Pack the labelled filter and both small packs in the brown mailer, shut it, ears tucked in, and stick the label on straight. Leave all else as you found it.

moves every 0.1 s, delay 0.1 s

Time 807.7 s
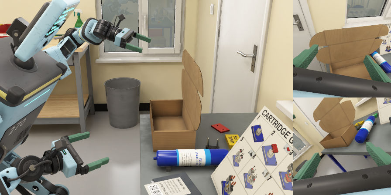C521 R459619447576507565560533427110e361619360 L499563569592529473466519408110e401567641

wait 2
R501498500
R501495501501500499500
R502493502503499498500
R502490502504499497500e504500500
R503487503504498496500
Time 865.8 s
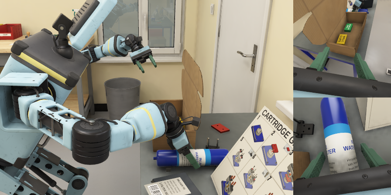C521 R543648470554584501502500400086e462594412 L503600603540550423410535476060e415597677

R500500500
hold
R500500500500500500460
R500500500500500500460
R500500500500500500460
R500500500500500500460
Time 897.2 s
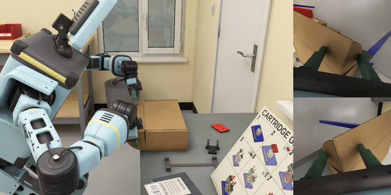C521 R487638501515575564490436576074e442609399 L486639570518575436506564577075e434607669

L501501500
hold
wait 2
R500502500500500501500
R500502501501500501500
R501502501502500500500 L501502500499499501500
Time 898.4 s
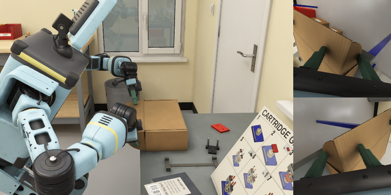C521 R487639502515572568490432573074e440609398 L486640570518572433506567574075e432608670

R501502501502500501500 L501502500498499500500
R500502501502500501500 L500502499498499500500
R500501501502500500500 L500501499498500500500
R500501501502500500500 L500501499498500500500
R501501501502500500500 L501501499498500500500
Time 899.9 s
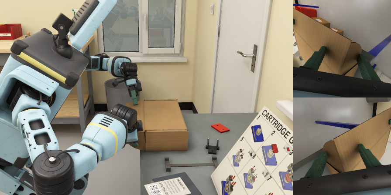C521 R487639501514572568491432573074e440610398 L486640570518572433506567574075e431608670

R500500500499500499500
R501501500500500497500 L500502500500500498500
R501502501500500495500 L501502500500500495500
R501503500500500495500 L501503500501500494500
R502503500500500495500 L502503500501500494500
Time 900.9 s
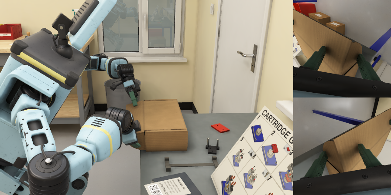C521 R488640502526568568480435573074e438610397 L487641570529569434517564575075e429608671

R502504500499500494500 L502504500500499495500
L502503500501500497500
hold
hold
L500495505
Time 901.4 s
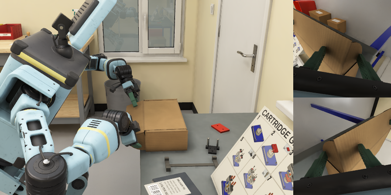C521 R489641502531567568476436573074e436610396 L488641570534567434521563574075e427608672

L499487509500498502500
R501502500 L500482507498494505500
L502481502496490508500
L503481499495488510500
L504481499494487511500
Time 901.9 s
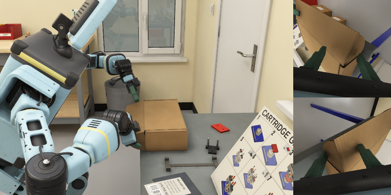C521 R489640502531566568476436573074e436610396 L488632572535568435504568573074e427605672

L504481498494487512500
L505481498494488512500e511493496
L505482497494488511500
L506483496495487511500
L507488492494487511500
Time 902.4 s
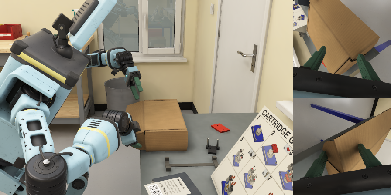C521 R489640502531566568476436573074e436610396 L490623571535568436474573564074e431602671

L509493488494487511500
L511497485494487512500
L512498484494487512500
L512499484494487511500
L511499484495487511500
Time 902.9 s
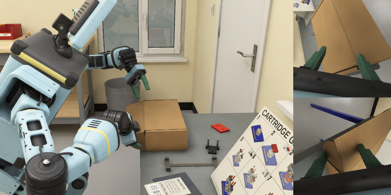C521 R489640502530566568476436573074e436610396 L496620563536570438442569543074e444605664

L511499483495487511500
L511499483494487511500
L511499484494488511500
L511498484494488511500
L511498483494487511500
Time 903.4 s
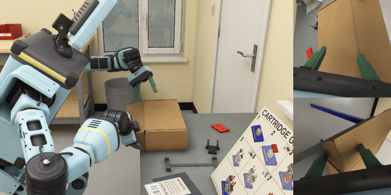C521 R489640502531566568476436573074e436610396 L501619555535571439422558523074e453606656

L511499484495487511500
L512499484495487511500e516498484
L511499484494487511500
L511499483494487511500
L511499483494488511500
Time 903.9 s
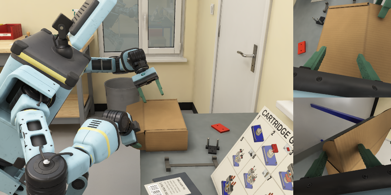C521 R489640502530566568476436573074e436610396 L508618544535573441408538493074e464607645

L511498484494488511500
L511498484494487512500
L511499483495487512500
L511499483495487511500
L511499484494487511500
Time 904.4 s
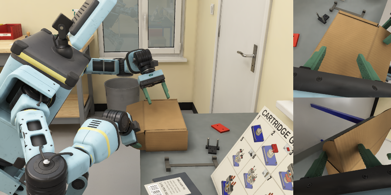C521 R489640502531566568476436573074e436610396 L514617535533574441407515467074e470607634

L511501482494488510500
L509510474496490508500
L506521468497493506500
L503526472
L502524483
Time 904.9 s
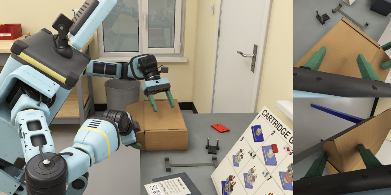C521 R489640502530566568476436573074e436610396 L518623522532574441412500453074e474610624

L501519492
L500516498
hold
L499505501
L499504501
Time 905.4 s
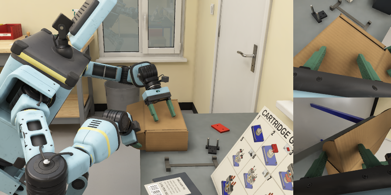C521 R489640502531566568476436573074e436610396 L518630519533573440412501452075e474615620

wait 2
L499507501
L499510501
L499511501
L499512501
L499513501
hold
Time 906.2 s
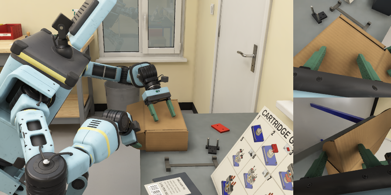C521 R489640502531566568476436573074e436610396 L518630519533572439412501452075e474615621

hold
R502505500499499496500
R504507500499499492500 L499514501
R507510498499500488500
R509512496499501485500
R509512496498501487500
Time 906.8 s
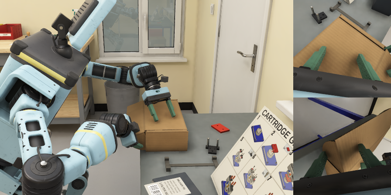C521 R490641502538561569468438572076e434611395 L518630519533572439412501452075e474615621

R507510495497500491500
R504507494497500498500
R501504494497501505500
R500499493497501510500
R499494493497501513500
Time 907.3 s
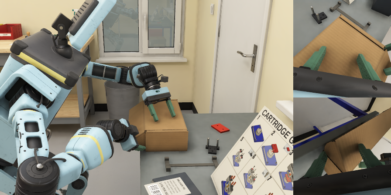C521 R491643501544557569462442572075e431612394 L518630519534572439412501452075e474616621

R500487494498502515500e510487501
R502481496499502516500
R502478498499501516500
R502477500499501516500
R502478500500501516500
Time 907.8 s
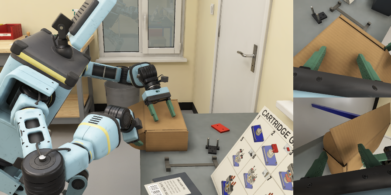C521 R491634498527570567483435574073e439606396 L518630519533572439412501452075e474615621

R502481500500501514500
R502485500500501511500
R502490500500500508500
R501495501500500504500
hold
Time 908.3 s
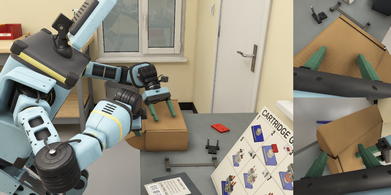C521 R491625498513573567497433574073e444604399 L518630519533572439412501452075e474615621

R501500500
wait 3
R501501500
R502502500
hold
hold
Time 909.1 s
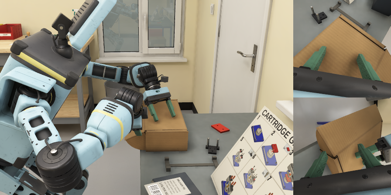C521 R491625498512574567498433574073e444604399 L518630519533572439412501452075e474615621

R501500500
hold
R498500505500500500460
R494501513501501499460
R490502520502502498460
R488502524502502498460
R487503526502502499463
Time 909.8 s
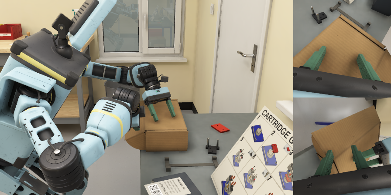C521 R488625505515572568498432573030e448606402 L518630519533572439412501452075e474615621

R487503526503502499500e512504509
R490507521502502498500
R497515514
R502522508502501499500
R507522503504501499500
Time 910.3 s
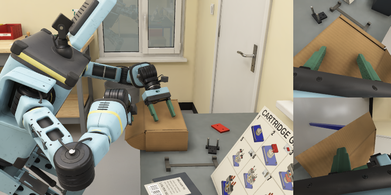C521 R483630516519569569498430571000e452611406 L518630519533572439412501452075e474616621

R508520500506503498500
R509517500509505496500
R510518500511506496500
R510518500513507496500 L499515500
R512518500514509497500
